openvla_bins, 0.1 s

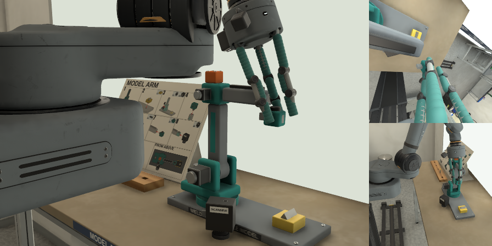R 172 -20 718, 29 96 -7, 91 -25 32, 33. Base. Camera 373, -1 -98 -19

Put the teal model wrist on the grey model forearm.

138 120 135 127 134 130 60 128 128 128
